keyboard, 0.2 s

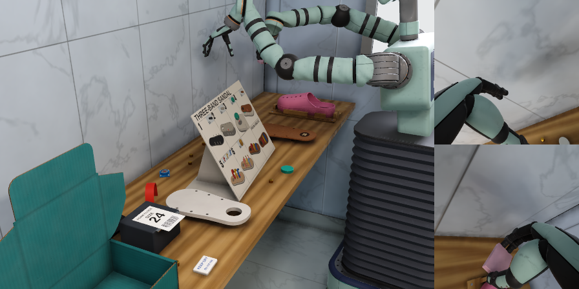R 191 428 1917, 0 100 -1, -27 0 96, 41, tips 12 11 105, 20 64 105, 6 64 105. L -1 348 1683, 0 100 0, 99 0 -15, 81, tips 12 11 103, 20 -86 105, 5 -89 105. Base. Camera 695, -1 40 92, 100 2 0

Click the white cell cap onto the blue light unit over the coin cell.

R> x15 B 13 -35 1.4
